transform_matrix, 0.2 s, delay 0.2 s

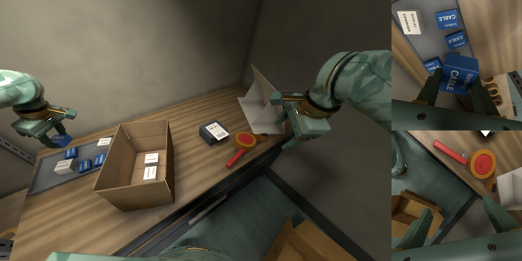R 425 -254 282, 27 -1 -96, 96 0 27, 80. L 411 522 221, -1 26 -97, -100 2 1, 44. Base. Head 3 45. Camera 127 5 578, 71 4 -71, 5 -100 0
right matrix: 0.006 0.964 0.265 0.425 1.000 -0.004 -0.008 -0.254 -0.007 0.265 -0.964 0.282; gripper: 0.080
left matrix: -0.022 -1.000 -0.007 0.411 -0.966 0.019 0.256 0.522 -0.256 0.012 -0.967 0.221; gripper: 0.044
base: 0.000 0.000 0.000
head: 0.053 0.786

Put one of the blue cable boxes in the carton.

right matrix: 0.006 0.964 0.266 0.425 1.000 -0.004 -0.007 -0.254 -0.006 0.266 -0.964 0.282
left matrix: -0.495 -0.858 0.136 0.429 -0.836 0.513 0.193 0.413 -0.235 -0.018 -0.972 0.273; gripper: 0.034
